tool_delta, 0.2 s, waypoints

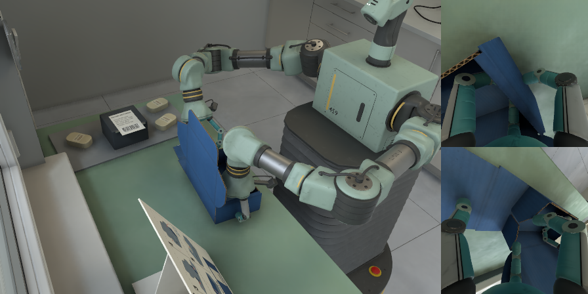R -24 782 949, 21 86 -46, 36 -50 -78, 97, tips 0 -86 145, 33 23 140, -35 25 141. L 69 829 745, 0 100 0, 44 0 -90, 24, tips 0 23 133, 16 -10 131, -15 -10 131. Base. Camera 839, 2 63 78, 100 -4 0

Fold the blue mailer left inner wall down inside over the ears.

R502494516497502500497t500502501i502496501m501494500 L498502501500500500495t500496499i498502500m500502501 B500500500
